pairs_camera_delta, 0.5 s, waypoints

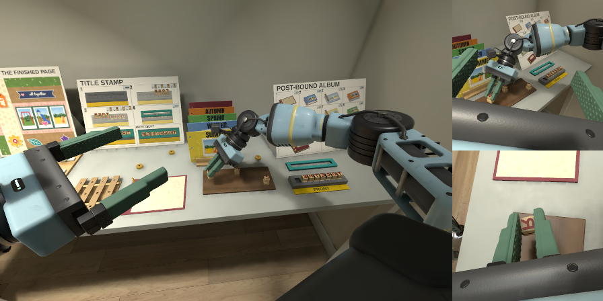R -55 70 623, -64 73 25, -39 -58 71, 16. L -131 5 256, 65 -43 63, 75 49 -44, 110. Base. Camera 1328, 0 -77 -64

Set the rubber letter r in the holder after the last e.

R: position x=+181 y=-16 z=-11 rotation rx=-1.0 ry=+4.9 rz=+8.4 grip=-7 | L: position x=+0 y=+0 z=+0 | base forward=+0 left=+0 turn_left=+0.0
